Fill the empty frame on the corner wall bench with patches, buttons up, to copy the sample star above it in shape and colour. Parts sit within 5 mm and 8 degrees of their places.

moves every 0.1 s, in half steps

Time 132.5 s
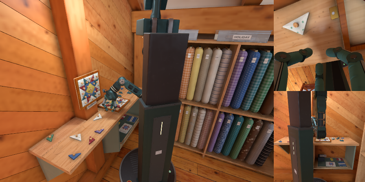C525 R449639457487599496592514536034t500474652i522513652m478513653e532614464

R458504395507474502500
R452502398507474502500
R449502401505476503500
R442502404505478503500
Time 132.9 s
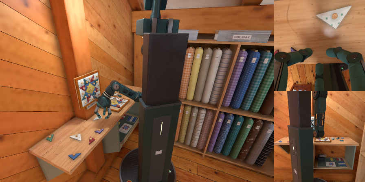C525 R440639436485599499584513553034t500474652i522513652m478513653e519615463

R436504410506482500500
R426504419503486497500
R418506426502490496500
R412510431503492495500
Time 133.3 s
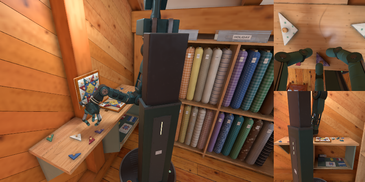C525 R425641418487599502577509563034t500474652i522513652m478513653e501611454

R412512436503496495500
R421510444500498494500
R436508455
R454506469499500499500
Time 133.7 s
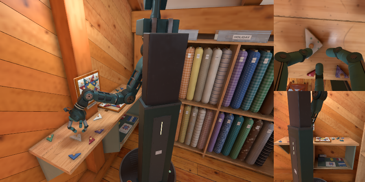C525 R409643406492600503576504565034t500474652i522513652m478513653e484603445

R471504480
R486502491
hold
hold
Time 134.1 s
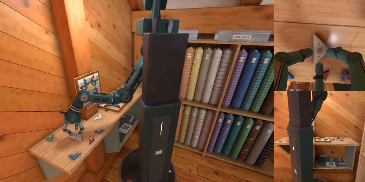C525 R405644403492600503576504564034t500474652i522513652m478513653e481600443

hold
R499520501t500505500i496498500m505497499
R497538500t500511500i491495500m510494499
R500542500t500511501i491495501m511494500
